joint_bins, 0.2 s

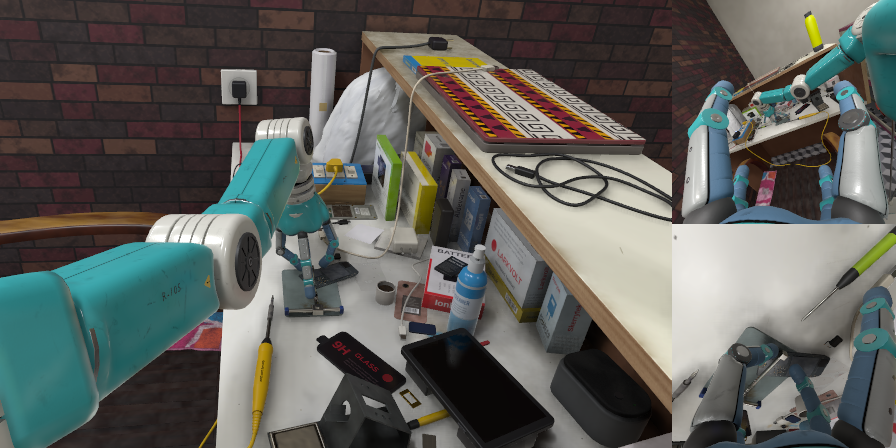R joints 60 32 16 35 -2 -96 77, 589 -540 25, -2 -22 -98, -11 -97 22, 21, tips 0 -18 123, 94 0 111, 0 17 123, -92 0 112. L joints 37 45 -15 137 -82 46 -85, 339 61 326, 8 -99 -7, -95 -10 31, 126, tips 0 73 123, 73 0 123, 0 -73 123, -73 0 123. Torso joints 362. Camera -131 -443 528, 85 -16 -51, -14 -99 7

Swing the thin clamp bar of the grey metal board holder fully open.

128 128 128 128 128 128 128 43 128 128 128 129 128 128 128 128 128 127 128 127 128 128 128 128 128 128 128 255 128 128 128 128 128 128 128 128 128 128 128 128 128
